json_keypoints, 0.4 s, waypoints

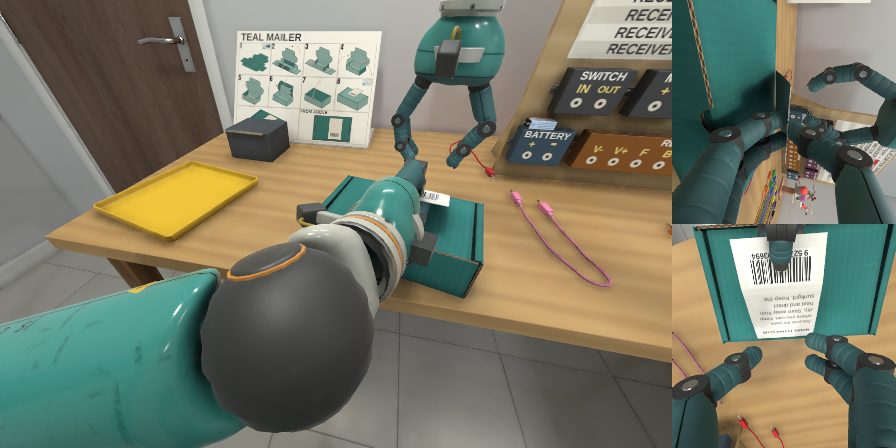R 548 -45 135, 3 1 -100, 23 97 1, 40, tips 0 -29 145, 12 28 147, -12 28 147. L 461 -22 108, 92 -30 -25, 24 -5 97, 0, tips 0 10 145, 12 -2 146, -12 -2 146. Base. Head 12 38. Camera 192 18 271, 77 16 -62, 21 -98 0
{"right": {"points": [545.3, -45.5, 254.9, 541.4, -73.9, 134.6, 555.3, -15.5, 135.3], "thumb": [0.0, -29.4, 145.3], "index": [11.5, 27.7, 146.9], "middle": [-11.5, 27.8, 146.6]}, "left": {"points": [351.0, 14.5, 138.3, 463.9, -22.3, 118.2, 459.0, -21.2, 98.8], "thumb": [0.0, 9.8, 144.7], "index": [11.5, -2.5, 146.3], "middle": [-11.5, -2.5, 146.3]}, "base": [0.0, 0.0, 0.000], "head": [0.208, 0.666]}

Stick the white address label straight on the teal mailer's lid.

{"right": {"points": [545.2, -42.4, 248.9, 542.0, -70.8, 128.6, 555.5, -12.4, 129.3], "thumb": [0.0, -29.5, 145.6], "index": [11.5, 27.1, 146.8], "middle": [-11.5, 28.2, 146.6]}, "left": {"points": [352.3, 16.5, 133.3, 464.7, -21.2, 112.0, 459.7, -20.1, 92.7], "thumb": [0.0, -4.2, 137.9], "index": [11.5, 8.8, 140.5], "middle": [-11.5, 7.9, 141.1]}, "base": [-0.1, -0.1, 0.000], "head": [0.205, 0.667]}
